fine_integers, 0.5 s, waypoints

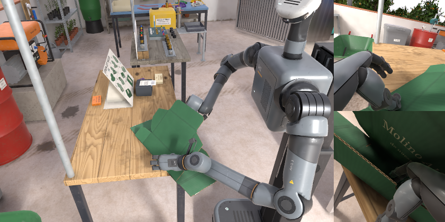R 452 -125 816, 4 3 -100, 78 62 4, 96, tips 17 -13 122, 29 106 123, 6 107 125, -18 107 121. L 529 34 848, 29 -70 -65, -95 -27 -13, 51, tips 19 -16 121, 27 -83 124, 6 -83 125, -16 -84 121. Base. Camera 452 848 1655, 5 -83 -55, -100 -4 -3
45234,-12470,81586,13609,28073,609,9600,1729,-1350,12156,2904,10582,12349,560,10720,12485,-1798,10700,12138,52862,3419,84791,19787,-15923,10212,5074,1935,-1583,12073,2685,-8290,12431,560,-8324,12458,-1588,-8370,12109,0,0,0

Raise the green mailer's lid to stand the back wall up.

45060,-12707,80547,13749,28338,70,9600,1673,-1265,12179,2950,10591,12389,560,10121,12585,-1846,10713,12134,53553,3895,85903,19544,-15682,10275,6239,875,-429,11973,2668,-8306,12432,560,-8338,12461,-1565,-8418,12109,4,0,-3
